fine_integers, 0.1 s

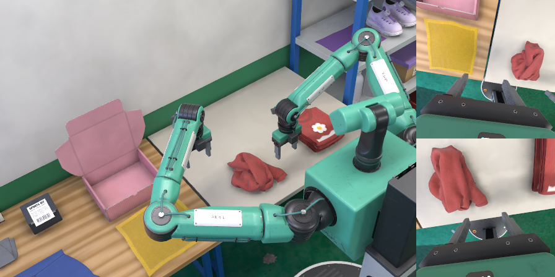R 441 -34 936, 1 0 -100, 1 -100 0, 75. L 519 318 1064, 0 0 -100, 1 -100 0, 80. Base. Camera -510 846 2243, 63 -36 -69, -56 -82 -9
44105,-3359,93590,31368,220,122,7500,51885,31810,106374,31375,114,70,8000,0,0,0

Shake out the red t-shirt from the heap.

44171,-3261,92749,31368,217,119,7500,51896,31826,106362,31375,115,68,8000,2,4,1
